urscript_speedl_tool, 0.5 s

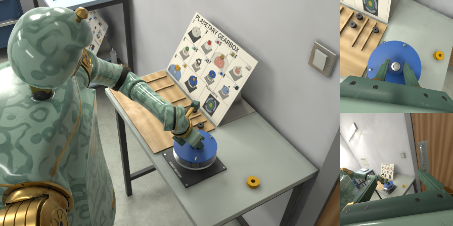R 139 549 267, 32 7 94, 94 6 -33, 110. L 92 957 872, 38 86 34, 65 1 -76, 39. Base. Camera 1867, 0 69 73, 100 0 0

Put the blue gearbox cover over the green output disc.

speedl(in_tool([0.000, 0.000, 0.000, 0.00, 0.00, 0.00]), a=5) # right
rq_move(0) # right
speedl(in_tool([0.001, 0.000, -0.001, -0.01, 0.00, 0.00]), a=5) # left
rq_move(143) # left
set_base([0.000, 0.000, 0.000])
